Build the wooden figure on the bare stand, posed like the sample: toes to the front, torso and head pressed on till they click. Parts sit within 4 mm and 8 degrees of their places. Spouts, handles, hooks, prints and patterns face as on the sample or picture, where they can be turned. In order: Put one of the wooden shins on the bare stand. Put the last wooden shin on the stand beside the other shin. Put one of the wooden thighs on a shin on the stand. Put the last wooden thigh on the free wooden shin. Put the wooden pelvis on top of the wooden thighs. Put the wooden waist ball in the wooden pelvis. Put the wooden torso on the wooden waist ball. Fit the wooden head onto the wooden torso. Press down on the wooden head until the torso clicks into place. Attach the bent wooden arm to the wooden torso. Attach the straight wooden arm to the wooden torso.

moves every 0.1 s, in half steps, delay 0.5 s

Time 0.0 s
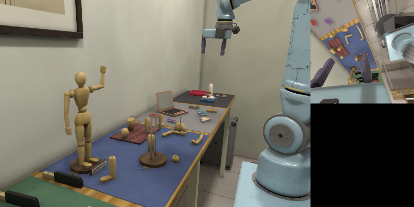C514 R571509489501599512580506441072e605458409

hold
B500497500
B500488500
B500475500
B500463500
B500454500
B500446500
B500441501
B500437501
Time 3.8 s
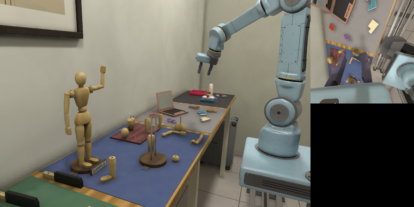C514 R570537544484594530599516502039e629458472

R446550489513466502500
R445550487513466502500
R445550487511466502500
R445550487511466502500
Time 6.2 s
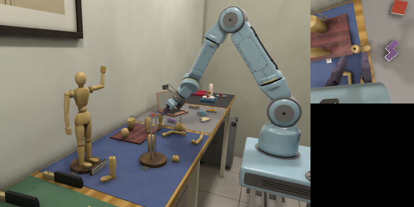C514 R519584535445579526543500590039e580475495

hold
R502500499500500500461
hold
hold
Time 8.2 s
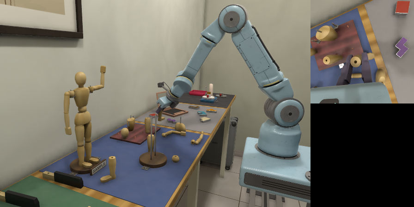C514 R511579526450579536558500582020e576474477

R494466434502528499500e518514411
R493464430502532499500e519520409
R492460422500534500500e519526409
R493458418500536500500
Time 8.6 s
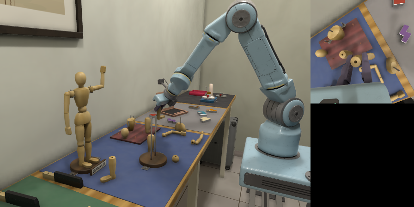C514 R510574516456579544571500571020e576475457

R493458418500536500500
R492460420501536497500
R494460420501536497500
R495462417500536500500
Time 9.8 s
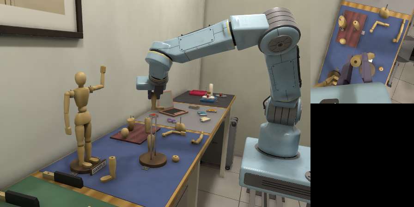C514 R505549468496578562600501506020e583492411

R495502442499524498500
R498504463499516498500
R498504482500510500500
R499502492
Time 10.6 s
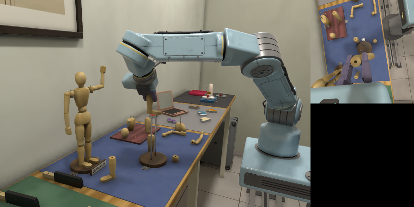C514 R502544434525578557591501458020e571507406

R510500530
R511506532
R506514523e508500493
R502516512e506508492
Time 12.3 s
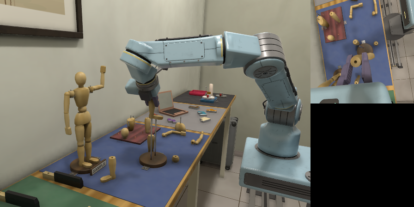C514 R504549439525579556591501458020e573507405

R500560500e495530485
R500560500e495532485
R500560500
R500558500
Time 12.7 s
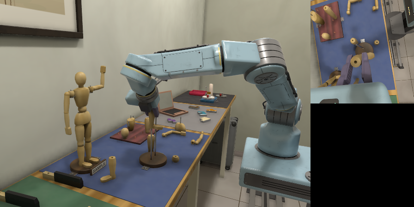C514 R504559439525579556591501458020e572511402

R500554500
R502550499
R500536500e497526491
R500522500
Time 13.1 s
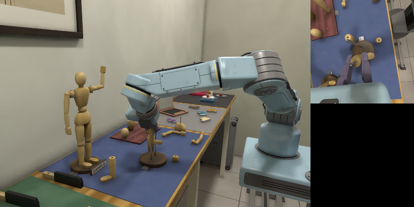C514 R504573439525579556591501458020e571518398

R502510499
hold
hold
R500500500500500500510
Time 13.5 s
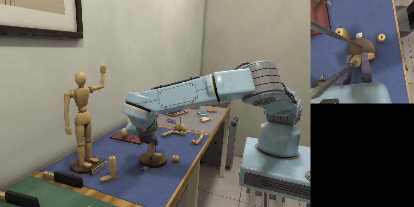C514 R504585439525579556591501458020e569524396

hold
hold
hold
R501498497
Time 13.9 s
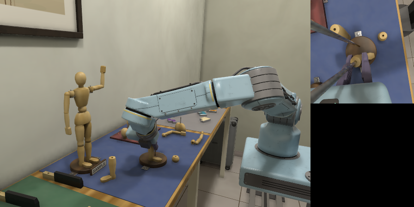C514 R504588439525579556591501458020e569527395

R503498497
R501490491
R494476483
R485464469500498500500
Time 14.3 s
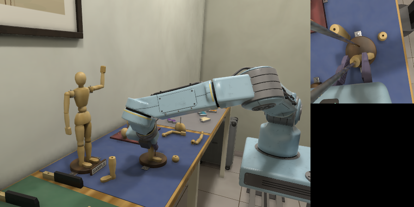C514 R504588439525579556591501458031e569527395

R476460460502492499500
R467468454506482500500
R459482455511474501500e496524493
R455494454513468500509
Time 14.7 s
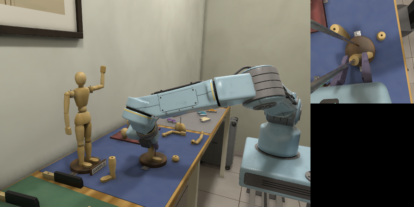C514 R504586438525579556591501458031e570526395

R456498458513464500500
R459500461513464500500
R462502464513466502500
R466506467513466502500
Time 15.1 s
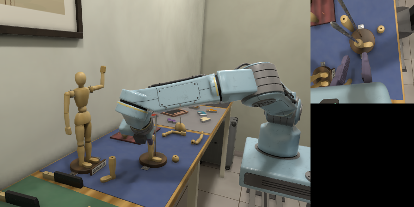C514 R498579429519577561594502467031e569525397

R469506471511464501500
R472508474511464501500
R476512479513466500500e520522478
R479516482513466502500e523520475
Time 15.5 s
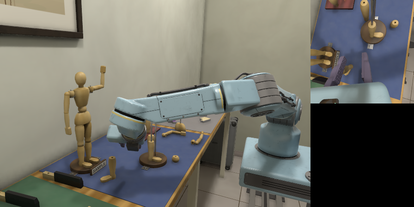C514 R489578420502570571600504493040e568531395

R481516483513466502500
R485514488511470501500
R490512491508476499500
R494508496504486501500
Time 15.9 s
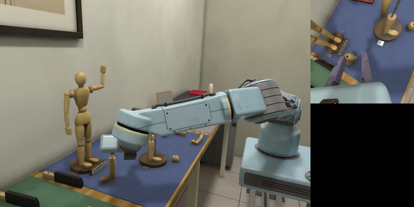C514 R482580414483564575598504520040e570535392

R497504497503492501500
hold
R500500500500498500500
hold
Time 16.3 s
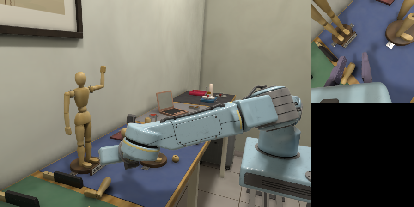C514 R478583410465557575591501542040e575538387

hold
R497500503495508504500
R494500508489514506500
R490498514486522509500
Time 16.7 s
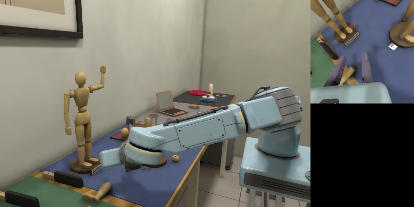C514 R478584410461555574588500547040e576538386

R491498516482526510500
R491502516481530513500
R493502515481530513500
R494506515481530513500
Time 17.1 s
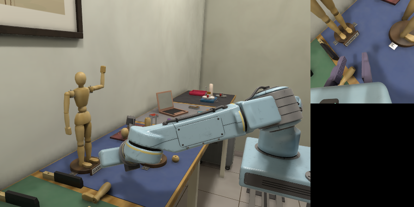C514 R478584410461556573589502546040e576538386

R498506513481530513500
R499510511483530512500e482508515
R501510510483530512500e483508512
R503512508483532512500e486506513
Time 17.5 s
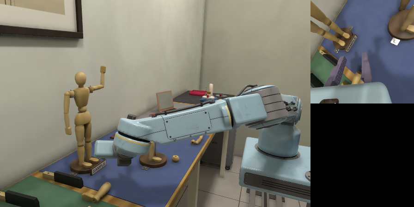C514 R476584414471563572596516524040e570538391

R506510506483532512500e485502512
R506512504484532510500
R507510502485532512500
R508510499485532512500
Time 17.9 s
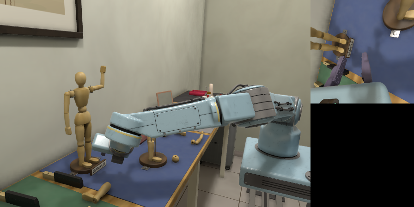C514 R475586416481570569596527500040e565539395

R510508499485532512500
R509508497485532512500
R509508495487532511500
R508508493486532509500
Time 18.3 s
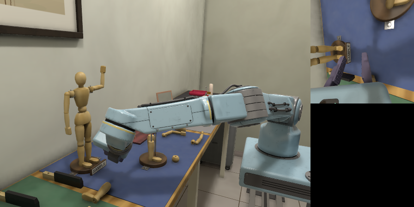C514 R476588418490577563590534473040e562539397

R509508490486532509500
R509506489486534509500
R509506489486534509500e496506501
R507506489488534508500
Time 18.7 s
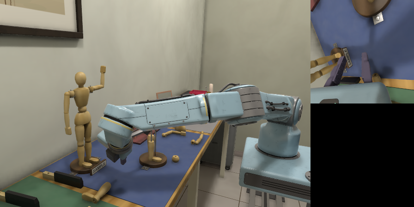C514 R478590417496583556579537451040e561539399

R508506487488534508500
R506504485488534508500
R506502485488534508500
R507502483487534506500
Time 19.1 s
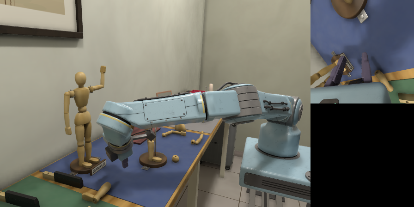C514 R480592415503589546559536427040e559538400

R506502485487536506500
R503500484487536506500
R502500482487534506500
R502498482489534506500
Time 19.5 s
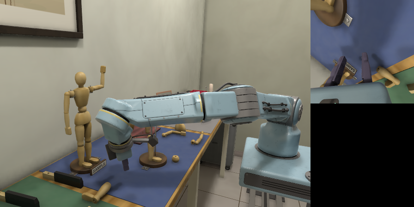C514 R482593412508593537536532412040e559539401

R501498485489534506500e499504498
R499496484487534505500e500504500
R499496484487534505500
R499496485488536502500
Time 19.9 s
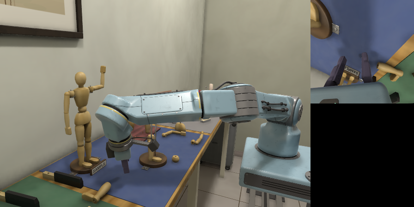C514 R483593409511596527512525404040e558538401

R499496484488536502500
R495494485488534502500
R494492487488534502500
R492490490488536502500
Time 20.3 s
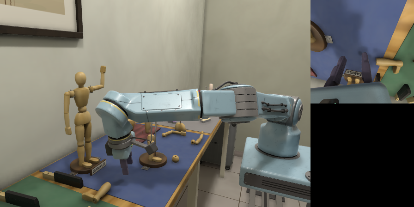C514 R483592405511598513483515403040e558539401

R494490489488536502500
R492490490487534500500e499502503
R490490491485534501500e496504501
R489488493487534500500e496504501
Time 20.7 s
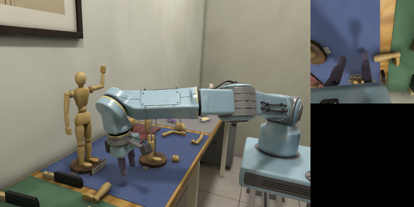C514 R482591401511599501457506410040e558538402

R491486492487534498500
R490488495485534499500
R489486498485534499500
R487482500484534497500
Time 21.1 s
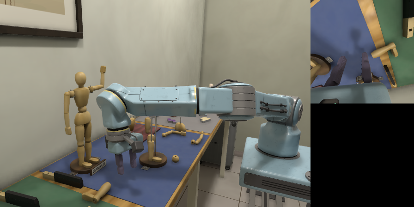C514 R481589399509599491437499422040e558538402

R486482503484534497500
R487482505486534496500
R489482504486534496500
R487482506484534495500e499500503
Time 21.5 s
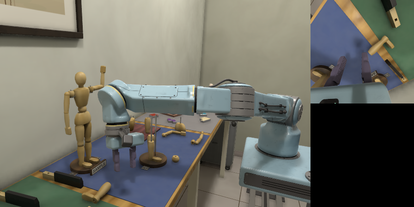C514 R478586398505597477417491445040e557538403

R488480508482532496500e499500503
R487482513482532496500e499498503
R488480515484532495500
R489482518483532493500
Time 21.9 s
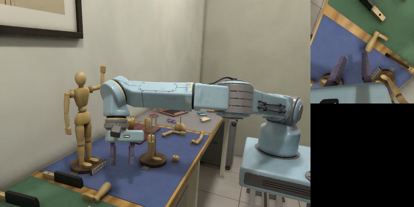C514 R475583398499594465406488469040e557536404

R490484520481532494500
R491486524481530494500
R491490524481528494500
R492502520484524495500
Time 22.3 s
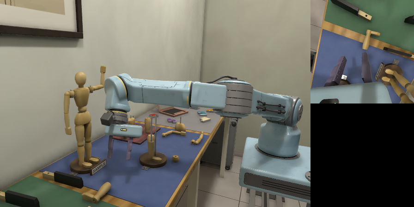C514 R473579400493589456401488492040e556536405

R491518511488520496500e495520498
R490548497492514496500e495542491
R490570484495508498500e494552489
R491570480e497550491
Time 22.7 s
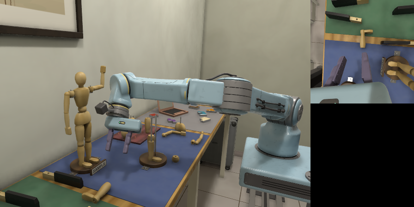C514 R471575405484582445402494520040e556534406

R494554483e497542492
R497534491
R498516494
R499506498
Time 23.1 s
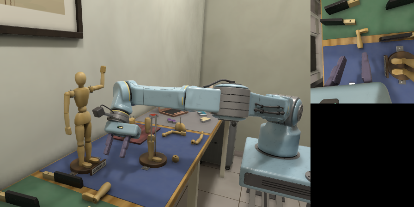C514 R469582406479578441406499533040e555538405

hold
hold
R497514491
R493530479498502501500
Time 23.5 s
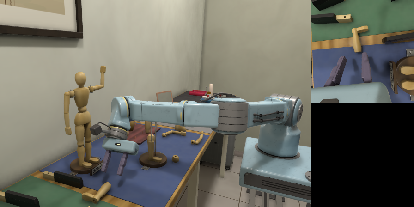C514 R467592403479578441406500534040e554547404

R493536475
R496534476
R497528478
R496520482
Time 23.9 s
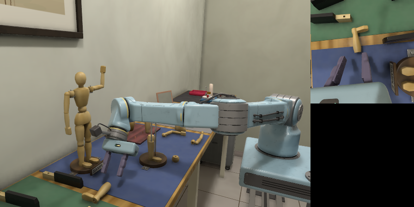C514 R467592403479577441406500534040e554548404

R499510490
hold
hold
R499504498500500500460
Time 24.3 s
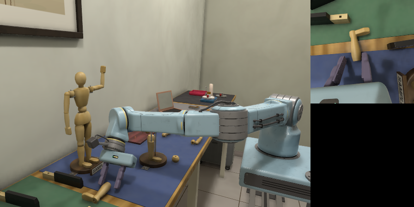C514 R466600398478577440406500534040e554552403

hold
hold
hold
hold
hold
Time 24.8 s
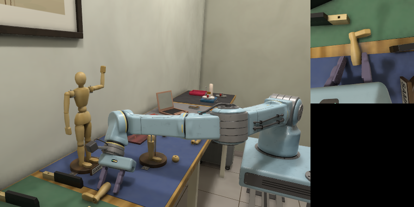C514 R466601397478577440406500535040e554554402

R501502497
R501484497e503500497
R502464499501498502500e505488496
R504456505505492509500e507474496
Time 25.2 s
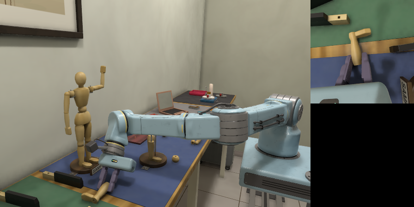C514 R466601397478577440406500535022e555554402

R508460512507484514500
R512464515508478518500
R512464517510476522500
R513464519510474522500
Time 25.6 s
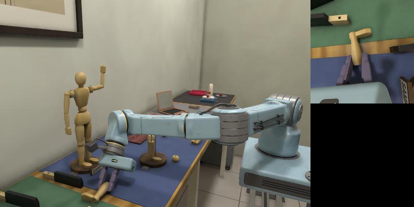C514 R466600396478577440406500535021e555554402

R515466518510472522500
R515464518510472524500
R514466516510474524500e513476494
R513464519510474524500
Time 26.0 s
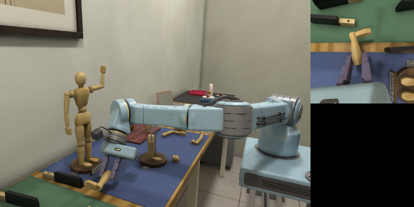C514 R467592398477577441404491526021e556548401

R513466519510474524500
R515464518510474524500
R514466516512474521500
R514464516512474521500
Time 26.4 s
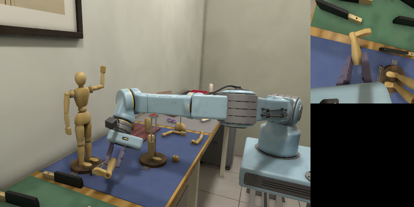C514 R471584402475578442404471503021e559540400

R515464518510472524500
R515466518510474524500
R513466519510474524500e512468504
R515464518510474522500e511468507
